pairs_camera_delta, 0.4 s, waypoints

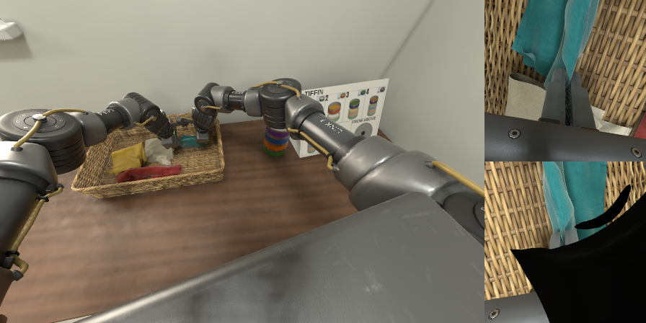R -203 -105 788, -33 29 90, -16 -95 25, 3. L -298 -89 789, 6 25 97, 16 95 -26, 3. Base. Camera 645, 0 -59 -81

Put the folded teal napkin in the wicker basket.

R: position x=+2 y=+17 z=+2 rotation rx=-4.6 ry=+1.1 rz=-0.8 grip=+1 | L: position x=+2 y=+18 z=+1 rotation rx=-4.5 ry=+0.8 rz=-0.5 grip=-1 | base forward=+0 left=+0 turn_left=+0.0
